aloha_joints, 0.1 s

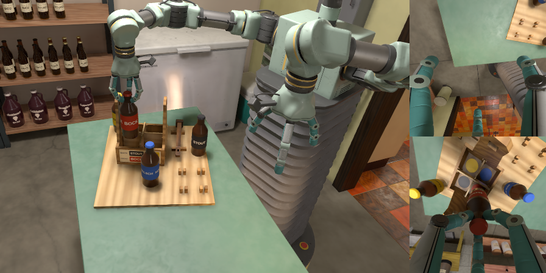R joints 99 38 -93 65 -124 116 119, 613 -315 280, 0 0 -100, 65 76 0, 22, tips 0 -17 145, 16 10 146, -18 11 146. L joints 121 35 -107 78 -107 120 -86, 545 245 411, -1 0 -100, 7 -100 0, 142, tips 0 82 147, 71 -41 147, -71 -41 147. Torso joints 482. Base. Camera 1089 536 860, -57 -56 -61, -75 66 8
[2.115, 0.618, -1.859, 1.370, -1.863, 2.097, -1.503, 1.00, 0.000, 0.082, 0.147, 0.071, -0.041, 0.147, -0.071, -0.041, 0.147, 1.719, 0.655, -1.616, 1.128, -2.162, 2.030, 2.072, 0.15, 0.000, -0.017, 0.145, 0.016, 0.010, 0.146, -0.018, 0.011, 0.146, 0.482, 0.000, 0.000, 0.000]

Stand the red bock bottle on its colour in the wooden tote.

[2.115, 0.618, -1.859, 1.372, -1.863, 2.097, -1.502, 1.00, 0.000, 0.082, 0.147, 0.071, -0.041, 0.147, -0.071, -0.041, 0.147, 1.677, 0.672, -1.600, 1.156, -2.170, 1.986, 2.107, 0.05, 0.000, 0.010, 0.129, -0.016, -0.009, 0.120, 0.016, -0.007, 0.120, 0.482, 0.000, 0.000, 0.000]
